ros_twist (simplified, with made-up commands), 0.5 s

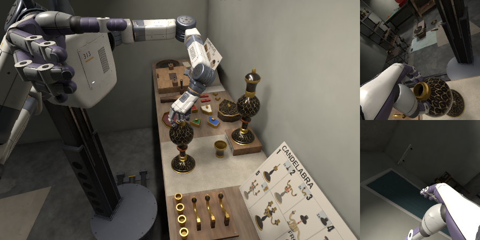R 492 -452 802, 100 -1 2, -1 -100 0, 96, tips 15 -12 123, 21 106 124, 4 106 125, -13 107 122, -28 104 102. L 429 56 281, 0 0 -100, 70 72 0, 48, tips 15 -15 124, 24 -79 125, 7 -78 125, -10 -40 65, -22 -40 58. Base. Camera 665 -672 884, -25 75 -62, 96 28 -5

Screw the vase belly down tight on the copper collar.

right_twist: {linear: {x: 0.000, y: 0.000, z: 0.000}, angular: {x: 0.00, y: 0.00, z: 0.00}}
right_gripper: {position: 0.096}
right_thumb: {thumb_x: 0.000, thumb_y: 0.000, thumb_z: 0.000}
right_index: {index_x: 0.000, index_y: 0.000, index_z: 0.000}
right_middle: {middle_x: 0.000, middle_y: 0.000, middle_z: 0.000}
right_ring: {ring_x: 0.000, ring_y: 0.000, ring_z: 0.000}
right_little: {little_x: 0.000, little_y: 0.000, little_z: 0.000}
left_twist: {linear: {x: -0.001, y: -0.001, z: 0.000}, angular: {x: 0.00, y: 0.01, z: 1.40}}
left_gripper: {position: 0.049}
left_thumb: {thumb_x: 0.000, thumb_y: 0.000, thumb_z: 0.000}
left_index: {index_x: 0.000, index_y: 0.000, index_z: 0.000}
left_middle: {middle_x: 0.000, middle_y: 0.000, middle_z: 0.000}
left_ring: {ring_x: 0.000, ring_y: 0.000, ring_z: 0.003}
left_little: {little_x: 0.002, little_y: 0.002, little_z: 0.003}
cmd_vel: {linear: {x: 0.000, y: 0.000}, angular: {z: 0.000}}
